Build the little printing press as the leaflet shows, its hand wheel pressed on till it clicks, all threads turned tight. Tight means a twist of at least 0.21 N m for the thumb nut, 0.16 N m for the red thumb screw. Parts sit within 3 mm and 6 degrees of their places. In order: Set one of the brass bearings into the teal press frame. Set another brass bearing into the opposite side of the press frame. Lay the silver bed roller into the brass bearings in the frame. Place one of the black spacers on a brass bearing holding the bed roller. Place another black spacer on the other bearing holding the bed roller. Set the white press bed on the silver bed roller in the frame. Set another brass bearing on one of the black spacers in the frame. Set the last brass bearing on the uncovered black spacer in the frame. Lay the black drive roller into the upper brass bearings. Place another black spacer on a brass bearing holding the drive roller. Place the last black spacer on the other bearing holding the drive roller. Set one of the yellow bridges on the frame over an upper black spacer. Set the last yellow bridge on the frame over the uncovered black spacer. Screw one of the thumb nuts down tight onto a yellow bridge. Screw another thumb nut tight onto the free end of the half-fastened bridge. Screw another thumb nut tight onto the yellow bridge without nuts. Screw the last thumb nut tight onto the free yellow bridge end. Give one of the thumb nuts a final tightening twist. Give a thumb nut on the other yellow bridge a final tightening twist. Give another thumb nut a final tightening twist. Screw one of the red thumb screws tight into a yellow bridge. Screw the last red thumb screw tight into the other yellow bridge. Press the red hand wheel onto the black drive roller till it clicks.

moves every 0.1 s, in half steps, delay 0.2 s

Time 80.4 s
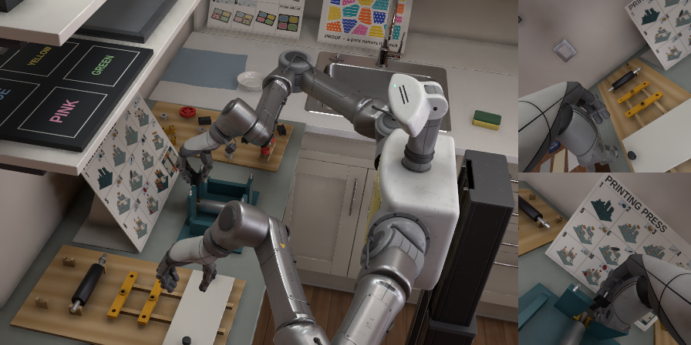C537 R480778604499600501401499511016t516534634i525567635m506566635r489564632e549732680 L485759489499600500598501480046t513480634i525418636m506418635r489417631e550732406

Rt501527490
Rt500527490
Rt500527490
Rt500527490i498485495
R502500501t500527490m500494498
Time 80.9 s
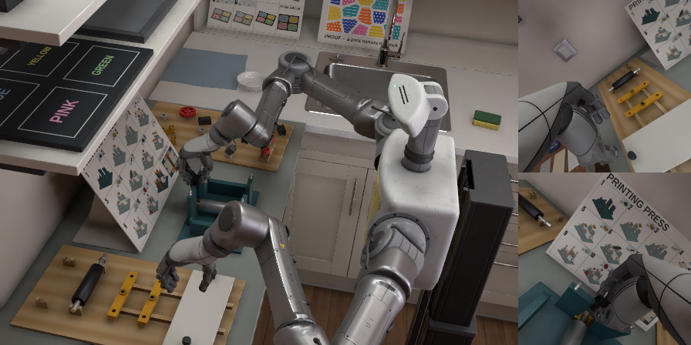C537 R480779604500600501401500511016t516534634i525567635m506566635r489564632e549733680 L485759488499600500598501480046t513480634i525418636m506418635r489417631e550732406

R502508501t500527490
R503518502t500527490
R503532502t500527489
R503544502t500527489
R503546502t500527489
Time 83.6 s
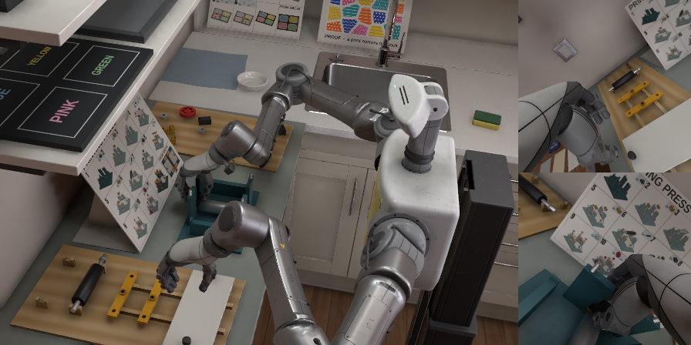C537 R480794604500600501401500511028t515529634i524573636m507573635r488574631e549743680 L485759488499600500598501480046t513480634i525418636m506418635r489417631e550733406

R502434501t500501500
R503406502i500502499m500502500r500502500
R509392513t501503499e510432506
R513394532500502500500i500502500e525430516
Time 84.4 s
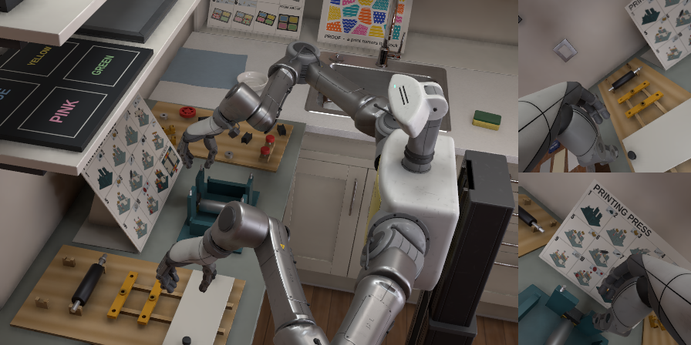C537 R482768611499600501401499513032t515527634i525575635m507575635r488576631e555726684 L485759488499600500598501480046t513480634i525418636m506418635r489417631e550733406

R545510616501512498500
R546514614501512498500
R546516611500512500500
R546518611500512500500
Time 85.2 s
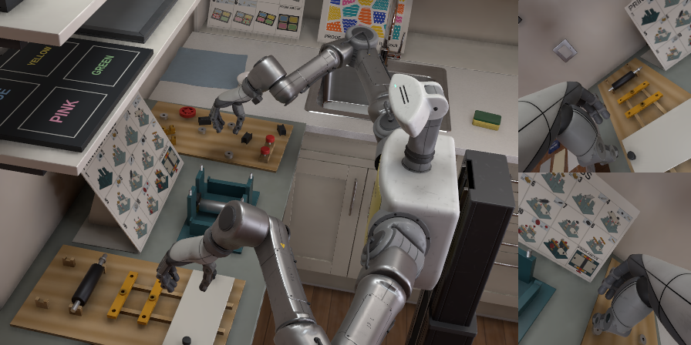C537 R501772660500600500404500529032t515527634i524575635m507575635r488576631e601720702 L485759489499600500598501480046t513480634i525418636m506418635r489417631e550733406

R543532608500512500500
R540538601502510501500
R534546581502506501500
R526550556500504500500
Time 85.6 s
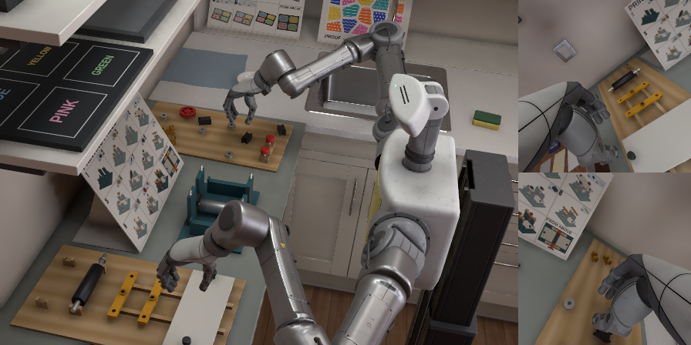C537 R510778684501600500407501537032t515527634i524575635m507575635r488576631e619715702 L485759489499600500598501480046t513480634i525418636m506418635r489417631e550733406

R514542530
R505528510
R503512499
R504502498
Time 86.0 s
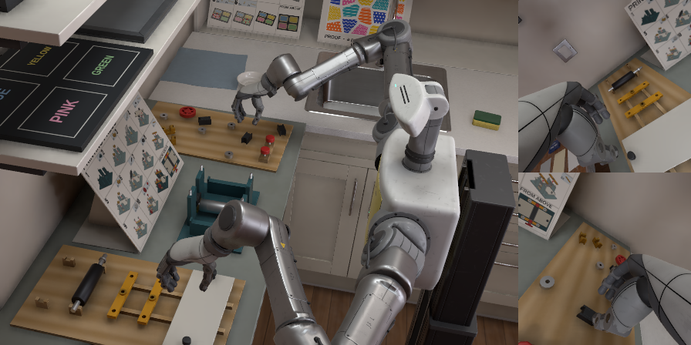C537 R515788697500600500408501540032t515527634i524575635m507575635r488576631e624714701 L485759489499600500598501480046t513480634i525418636m506418635r489417631e550733406

hold
hold
hold
hold
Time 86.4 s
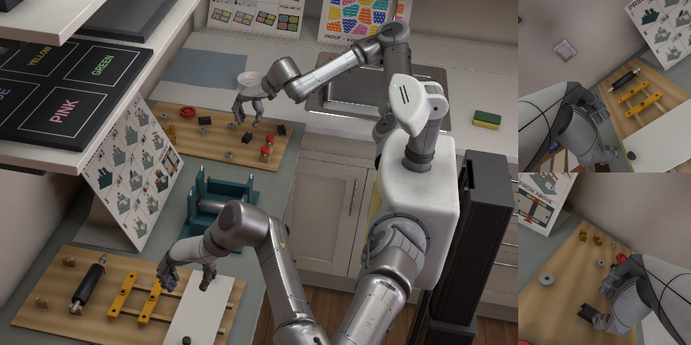C537 R516790697500600500408500540032t515527634i524575635m507575635r488576631e624715701 L485759489499600500598501480046t513480634i525418636m506418635r489417631e550733406

R499498497
R498498496
hold
hold
hold
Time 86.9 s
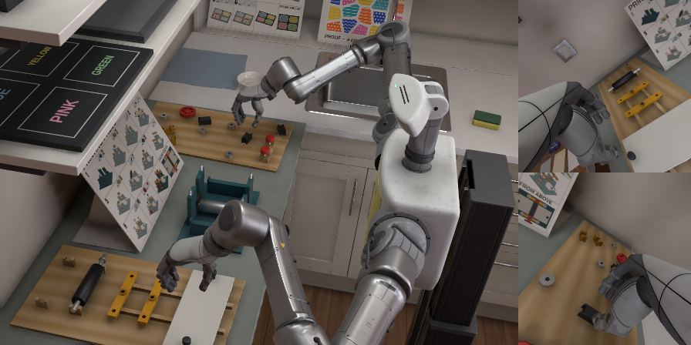C537 R515790697500600500408500540032t515527634i524575635m507575635r488576631e624715701 L485759489499600500598501480046t513480634i525418636m506418635r489417631e550733406

R504508498
R502522497
R501538498
R501548498502500501500
R501546498
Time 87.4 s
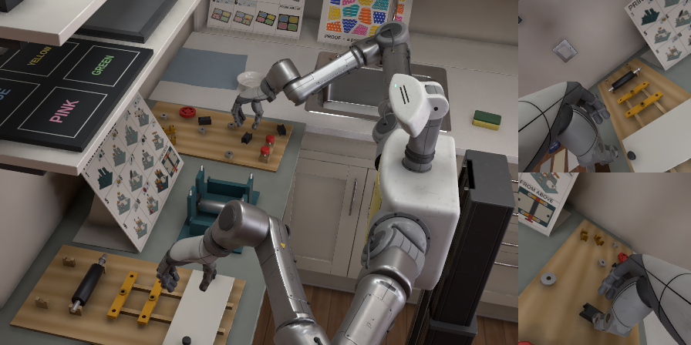C537 R515792697500600500408500540032t515527634i524575635m507575635r488576631e623716702 L485759489499600500598501480046t513480634i525418636m506418635r489417631e550733406

R503538499e488514504
R503526499e489508503
R501512498
R501504498
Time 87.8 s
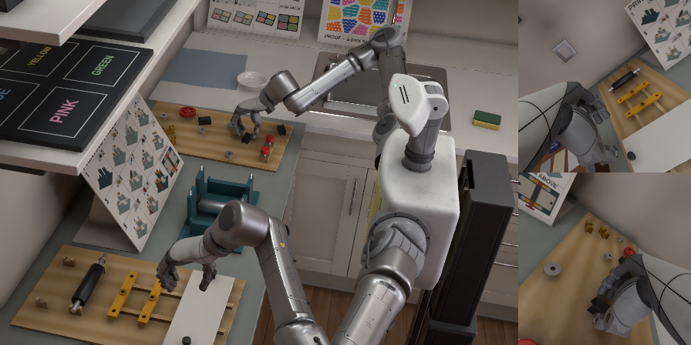C537 R515802697500600501408500540032t515527634i524575635m507575635r488576631e621720703 L485759489499600500598501480046t513480634i525418636m506418635r489417631e550733406

hold
hold
Rt500501500i500498500m500498500r500498500
Rt501504500i500495500m500495500r500495500
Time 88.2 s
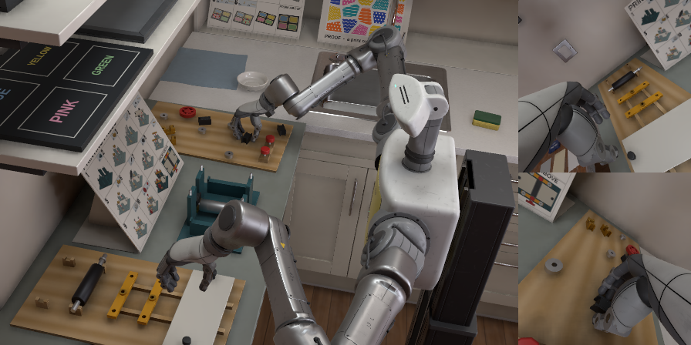C537 R515804697500600501408500540032t515527634i524575635m507575635r488576631e620721703 L485759489499600500598501480046t513480634i525418636m506418635r489417631e550733406

Ri500495500
Rt501504500i500495500m500495500r500495500
Rt500503500i500495500m500495500r500495500
Rt500503500i500495500m500495500r500495500
Rt500500501i500494500m500495500r500495500
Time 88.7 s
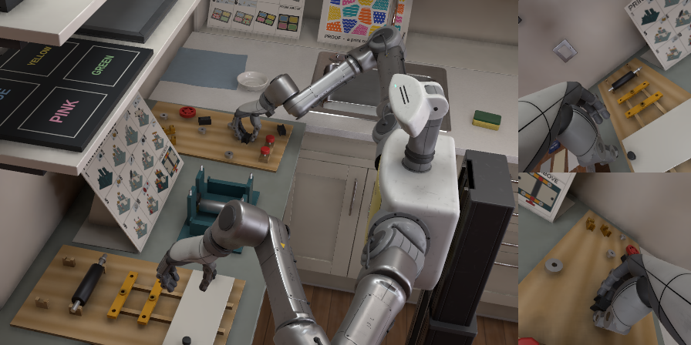C537 R515804697500600501408500540023t515531634i524569636m507570635r488570631e620721703 L485759489499600500598501480046t513480634i525418636m506418635r489417631e550733406

Rt500504499i500497499m500499499r500494500
Rt501516495i499493497m499497498r500496500
Rt503527490i498489495m499495497r500497499
Rt503529489i498486494m499494497r500495498
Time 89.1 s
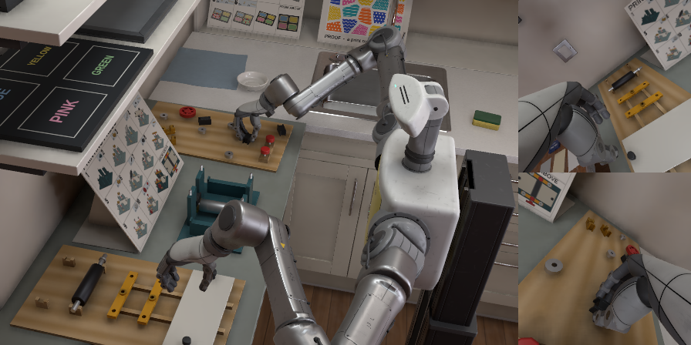C537 R515804697500600501408500540019t515530635i525565636m507565635r488564632e620721703 L485759489499600500598501480046t513480634i525418636m506418635r489417631e550733406

Rt503527490i498484494m500493497
Rt502526490
Rt502527490
Rt502527490r501495498
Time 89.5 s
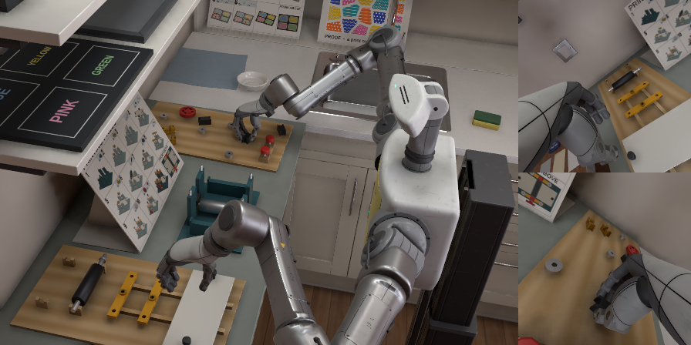C537 R515804697500600501408500540016t516534634i524566635m506565635r488564632e620721703 L485759489499600500598501480046t513480634i525418636m506418635r489417631e550733406

R503496499t502527490
R503482499t502527490m500493498
R501464498t502527490
R501434491500496500500t502527490
R503410481500490500500t502527490
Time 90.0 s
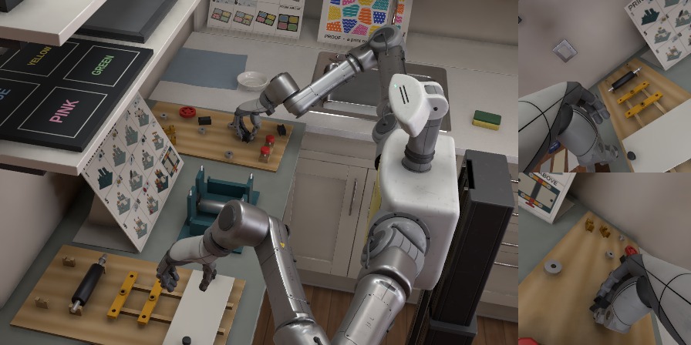C537 R515802697500600501408500540016t516533634i524566635m507565635r489564632e620720703 L485759489499600500598501480046t513480634i525418636m506418635r489417631e550733406

R503410454500472500500t502527490
R502426433500452500500t502527490
R503448424498438499500t502527490
R502462426498430499500t502527490
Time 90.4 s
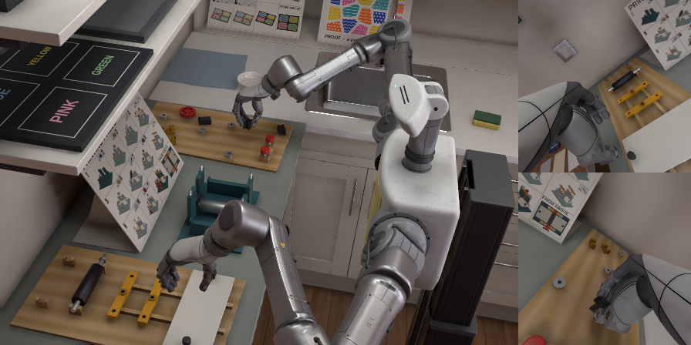C537 R515785690500600501403500526016t516533634i524566635m507565635r489564632e625714701 L485759489499600500598501480046t513480634i525418636m506418635r489417631e550733406

R501472427500428500500t502527490
R501476430498428499500t502527490
R502480433498426499500t502527490
R502482433498426499500t502527490
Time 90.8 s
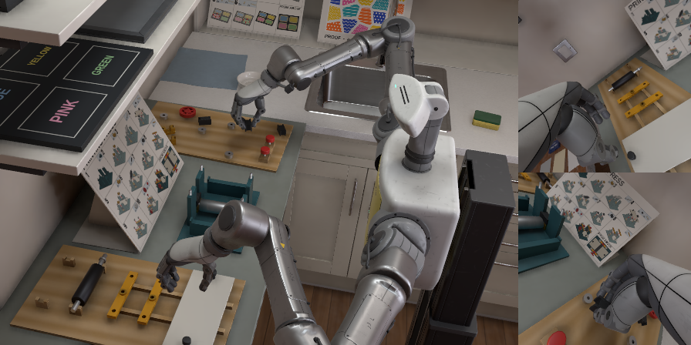C537 R515778674500600501403500476016t516533634i524566635m507565635r489564632e625711700 L485759489499600500598501480046t513480634i525418636m506418635r489417631e550733406

R502484433498426499500t502527490
R501484434498426499500t502527490
R501484434498428499500t502527490e427516504
R501486434499428497500t501527490e419516501
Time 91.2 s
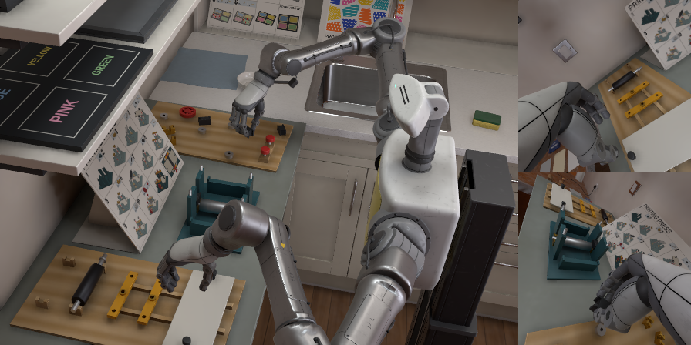C537 R516774660499600501430500429016t516533634i524566635m507565635r489564632e617713701 L485759489499600500598501480046t513480634i525418636m506418635r489417631e550733406

R501488434499426497500t501527490
R503490436499426497500t501527490
R503490436499426497500t501527490
R503490436499428497500t501527490
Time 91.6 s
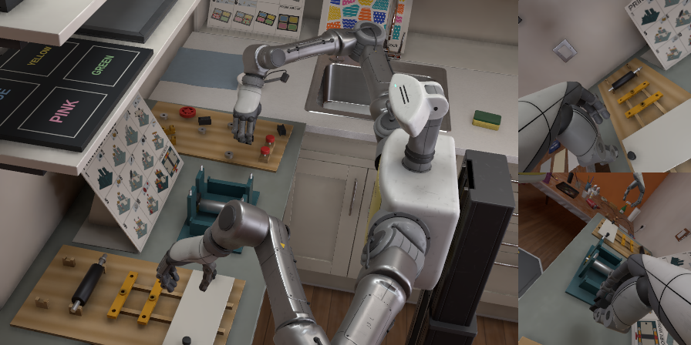C537 R516772647499600501477501403016t516533634i524566635m507565635r489564632e602717702 L485759489499600500598501480046t513480634i525418636m506418635r489417631e550733406

R501492434499428497500t501527490e400518475
R501492434499426497500t501527490
R501492434501426498500t501527490
R502494433500428500500t501527490
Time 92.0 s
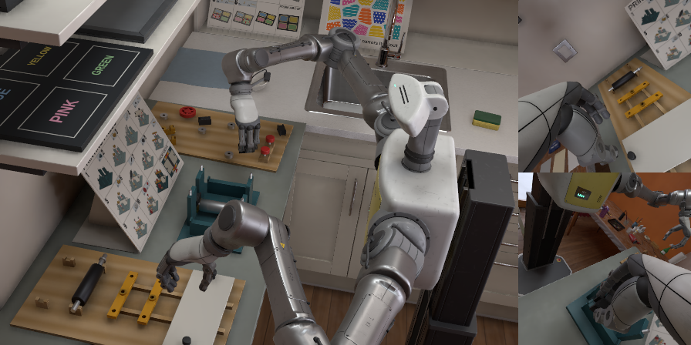C537 R516770633500600501530501405016t516533634i524566635m507565635r489564632e583721698 L485759489499600500598501480046t513480634i525418636m506418635r489417631e550733406

R503496431500428500500t501527490
R503498428501428498500t501527490r500494498e398510436
R502500426501430498500t501527490i499485495
R504506427501432498500t501527490
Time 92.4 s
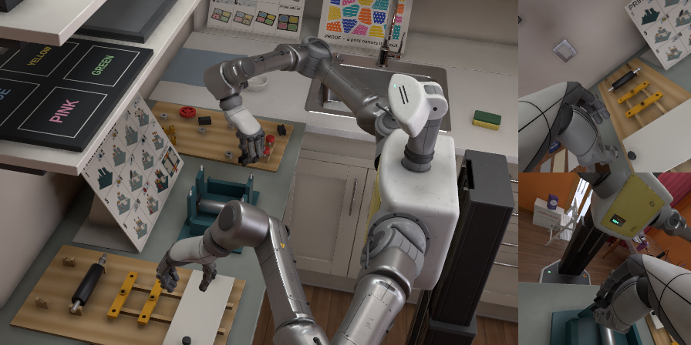C537 R516769619499600500575501434016t516533634i524566635m507565635r489564632e563725689 L485759489499600500598501480046t513480634i525418636m506418635r489417631e550733406

R505518432500444500500t501527490
R503526443500460500500t501527490
R504528467500478500500t501527490
R505522489t501527490
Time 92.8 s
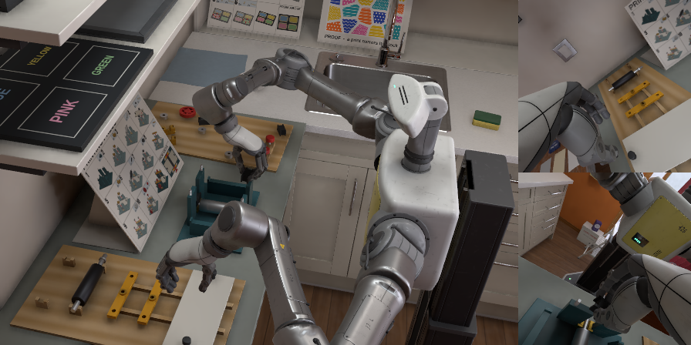C537 R516771603500600501597500474016t516533634i525565635m507565635r489564632e544728675 L485759488499600500598501480046t513480634i525418636m506418635r489417631e550732406

R503512499t501527490r500494497
R503504502t501527490
Rt501527490m499494498
Rt501527490r500495498
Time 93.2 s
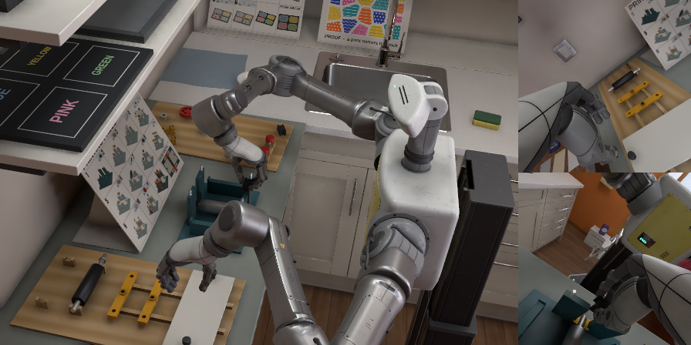C537 R516776600500600501598500480016t516533634i525565635m507565635r489564631e540731670 L485759489499600500598501480046t513480634i525418636m506418635r489417631e550732406

R502498501t501527490
Rt501527490
Rt501527490
R504498505t501527490
Rt501527490
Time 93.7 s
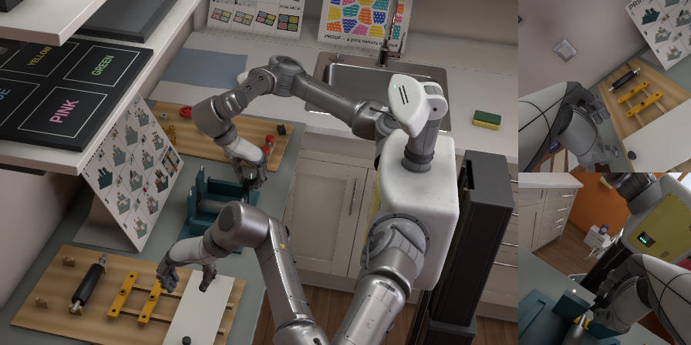C537 R516776600500600501598500480016t516533634i525565635m506565635r489564631e540732670 L485759488499600500598501480046t513480634i525418636m506418635r489417631e550732406

Rt501527490
Rt501527490
Rt501526490
R502500501498498499500t501526490e496494495
R501502503497494498500t501527490e498490496
R500504504498492496500t501527490e498490496
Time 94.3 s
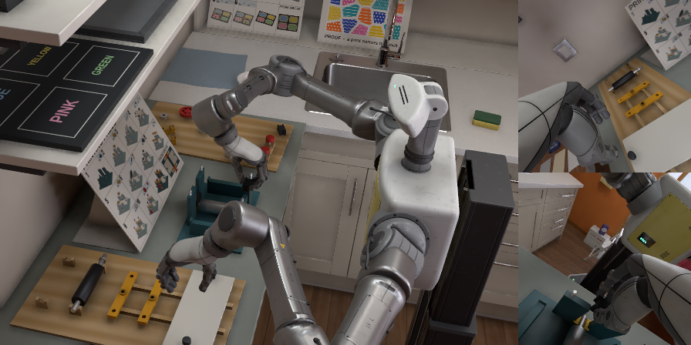C537 R517776600500600501598500480016t516533634i525565635m506565635r489564631e540732671 L485759488499600500598501480046t513480634i525418636m506418635r489417631e550732406

R500508504498492496500t500526490e494490491
R499512502498494499500t500526490e496498495
R501512503t500526490e496504495
R502508501t500527490
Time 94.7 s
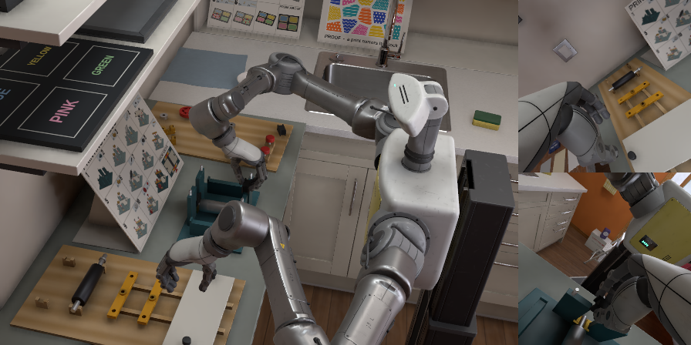C537 R516776601502600499599497484016t516533634i525565635m506565635r489564631e540729670 L485759488499600500598501480046t513480634i525418636m506418635r489417631e550732406

R503506502500500500500t500526490
Rt500526490m500494497
Rt500526490
Rt500526490
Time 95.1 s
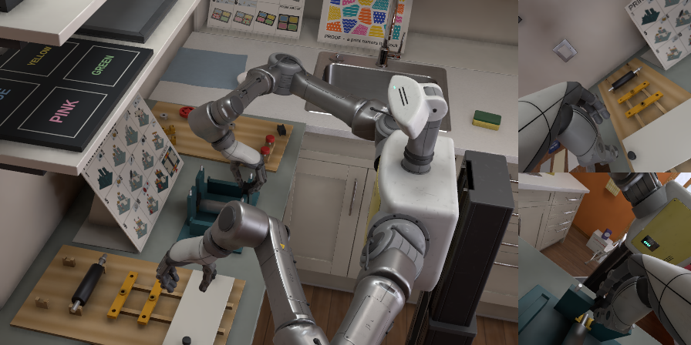C537 R516779601503600499599497486016t516533634i525565635m506565635r489564631e539730669 L485759489499600500598501480046t513480634i525418636m506418635r489417631e550733406

Rt500526490
Rt500526490m500494498
R502504501t500526490 Le498496499
R502512501t500526490
R503524502t500526490
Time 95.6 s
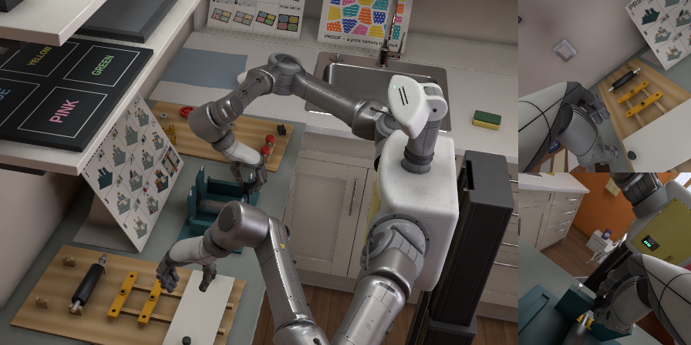C537 R516779601503600499599497486016t516533634i525565635m506565635r489564631e539730669 L485759488499600500598501480046t513480634i525418636m506418635r489417631e550733406

R503540502t500526490
R502546501t500526490
R503544502t500526490
R503536502t500526490i498484494
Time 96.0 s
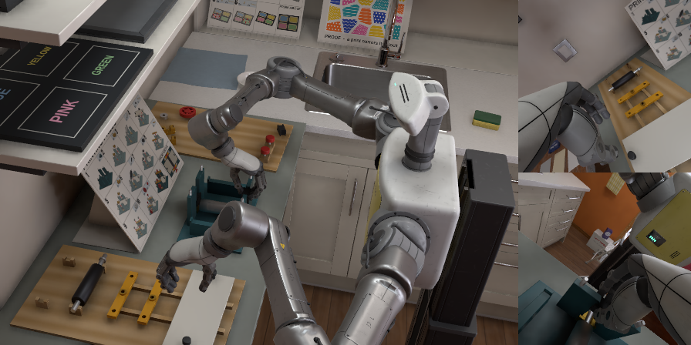C537 R516786601503600499599497486016t516534634i525566636m507565635r489564631e539733670 L485759489499600500598501480046t513480634i525418636m506418635r489417631e550732406

R503530502t500526490
R502522501t500526490
R502512501t500526490
R503506502t500513496i498492497m500497499r500497499
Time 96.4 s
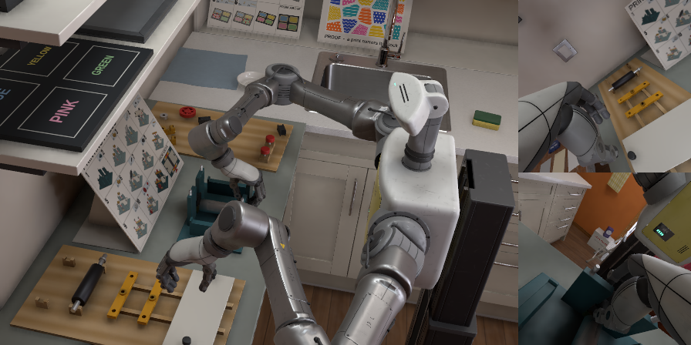C537 R516794601503600499599497486016t516534634i526565636m507565635r489564631e539738670 L485759489499600500598501480046t513480634i525418636m506418635r489417631e550732406

Rt500499500i500499500m500499500r500499500
Ri500501500m500501500r500501500
Rt500499500
Rt500499500i500500499m500501499r500501500
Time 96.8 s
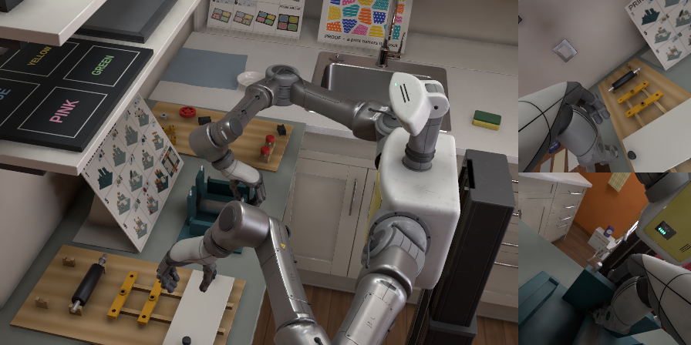C537 R516795601502600499599497486018t516533633i525567636m507566636r488565632e539739670 L485759488499600500598501480046t513480634i525418636m506418635r489417631e550732406

Rt500498500i500500499r500501500
Rt499494501i500504500m500505500r500505499
Rt499493501i500506500m500507500r500508499
Rt499492501i499505500m500505500r500506500
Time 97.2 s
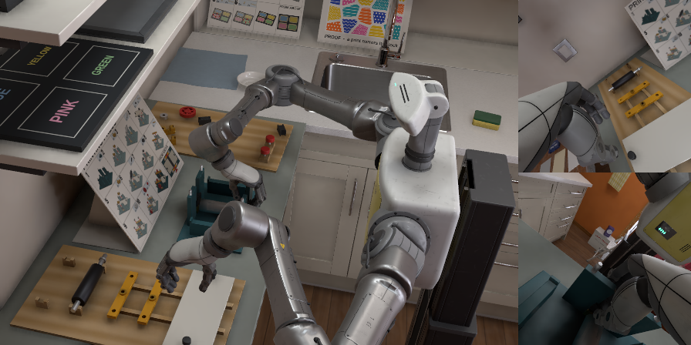C537 R516795601502600499599497486020t516533633i526569635m507568635r488567632e539739670 L485759488499600500598501480046t513480634i525418636m506418635r489417631e550732406

Rt498492502i499501500m500501500
Rt498492502
Rt498492502i500499500
Rt498491502r500499500
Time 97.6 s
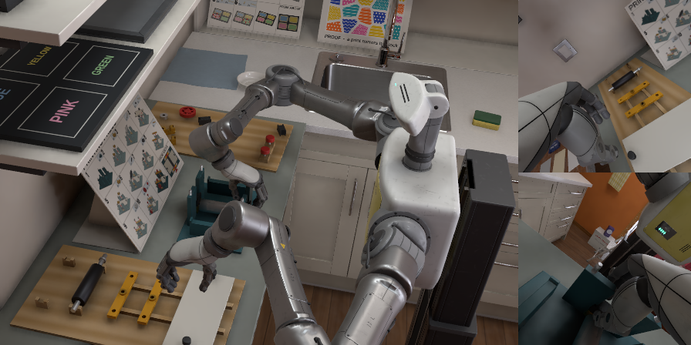C537 R516795601502600499599497486027t515530633i525573635m507573635r488574631e539739670 L485759488499600500598501480046t513480634i525418636m506418635r489417631e550732406

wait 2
R502488501t499492501e497486498 L501506498500508500500t501496500i500504500m500504500r500504500
R502468501 L500518493500520500500t501495500i500505500m500505500r500505500
R502432501t500501500 L501536487500538500500t500495499i500503499m500501499
R502402497500502500500t501504499i500502500m500502500r500503500 L503550483500554500500t501484497i500508499m500504499r500502500
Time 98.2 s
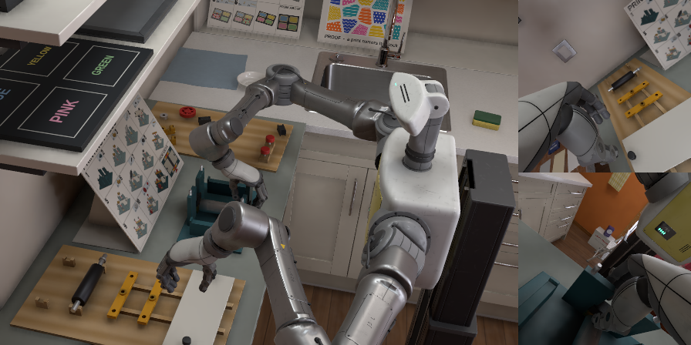C537 R516794601502600499599498486033t514524635i525573635m507573635r488573631e539738670 L485760488499600500597501478045t514479634i525419636m506419635r489418631e551732406

R499396483500512500500t501503499i500504500m500504500r500504500 L504566482500564500500t500497499i500502500m500501500e538534481
R493408470501526498500 L502574482502566501500t500492498i500506499m500504500
R485442453501546498500 L498578485502554501500t499508502i500497501m500500501
R481478443501564498500e499480494 L499572490500536500500
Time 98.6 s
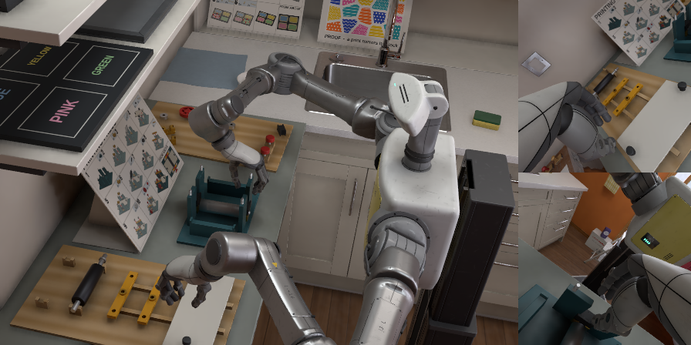C537 R516776599502600499598498483034t514525634i525575635m507575635r488575631e539728669 L484771485500600500583500444027t516468633i525426635m506423635r489423631e560734402

R482496442501574498500e505486503 L502552497500518500500t499507501
R485502445502576501500e511484509 L504532500499506502500i500499500
R488504448501576503500 L506514499
R486506447499576502500 L504502500
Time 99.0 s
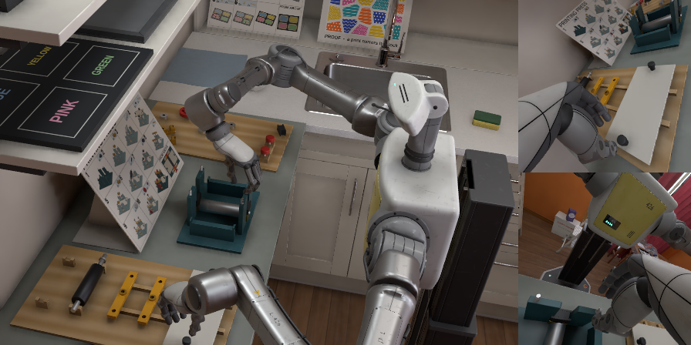C537 R511769587503600500582497444036t514525634i525577635m507577635r488577631e539721668 L484786483500600501563501422035t514475634i525424636m506424636r489423631e562743401

R485508448499576502500 L502496501500500500500
R485510448499576502500e515470510 L502498501
R485510448501576503500e512456500
R487510449500576504500e508450491
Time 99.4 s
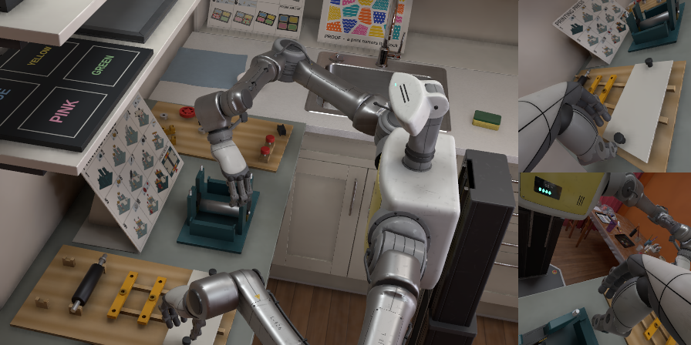C537 R508770576503600501540499408036t514525634i525577635m507577635r488577631e541718670 L484788482500600500563500422036t514475634i525423636m506424636r489423631e562745401

R487510449500576504500
R487510449498576503500
R488512448498576503500
R489514446498574503500
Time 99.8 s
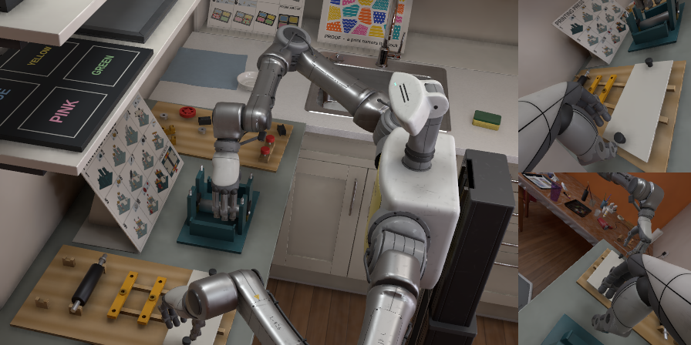C537 R504773565502600501485502401036t514525634i525577635m507577635r488577631e543707667 L484788482500600500563500422036t514475634i525423636m506424636r489423631e562745401

R487516445500574504500
R486518444500576504500
R485520441500576504500
R484524438500570504500
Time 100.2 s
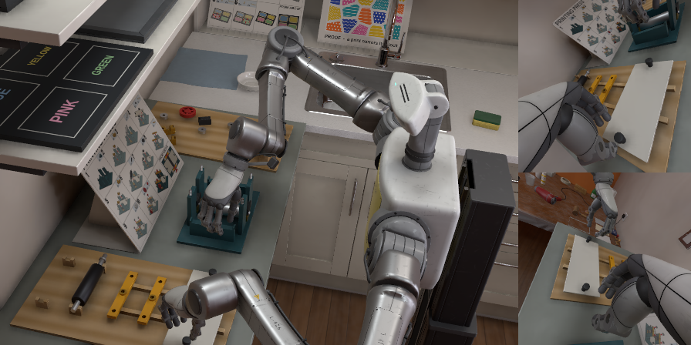C537 R501776553502600501435502424036t514525634i525577635m507577635r488577631e536706658 L484788482500600500563500422036t514475634i525423636m506424636r489423631e562745401

R486534444500558504500
R489542453500544504500
R495538473501526503500
R499528490
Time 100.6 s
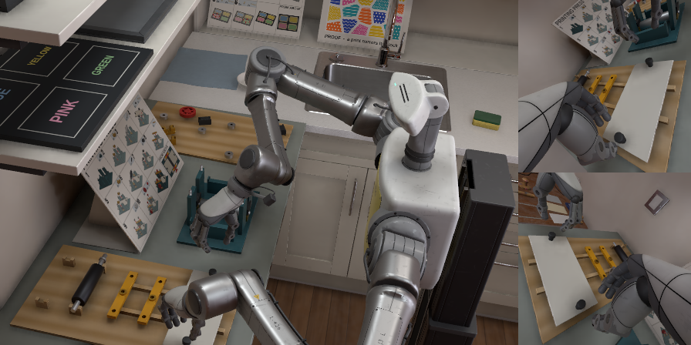C537 R497781541501600500406501465036t514525634i525577635m507577635r488577631e524713638 L484788482500600500563500422036t514475634i525423636m506424636r489423631e562745401

R503514499
hold
hold
hold
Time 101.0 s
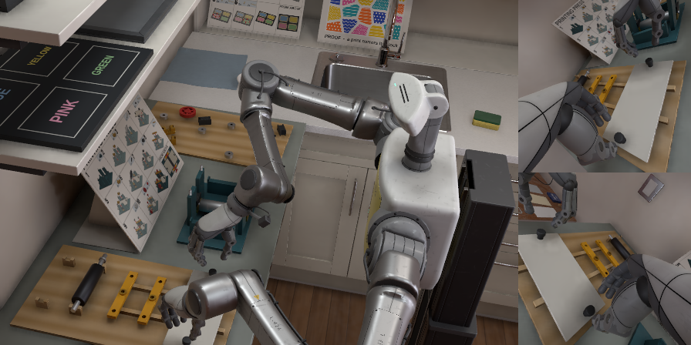C537 R496788537500600500403500476036t514525634i525577635m507577635r488577631e521718631 L484788482500600500563500422036t514475634i525423636m506424636r489423631e562745401

hold
hold
L502496504
L504496505
